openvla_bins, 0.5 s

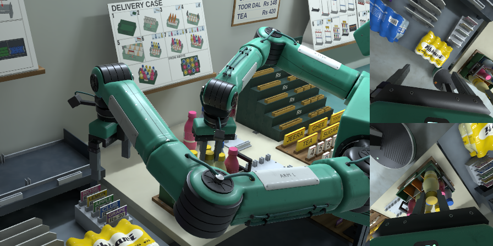R 69 95 1384, -11 81 57, -97 3 -23, 29. L -172 95 1145, -7 90 43, 46 -36 81, 110. Base. Camera 901, 7 -90 -43

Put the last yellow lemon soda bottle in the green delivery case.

124 167 146 128 128 128 0 128 128 128 128 128 128 255 128 128 128
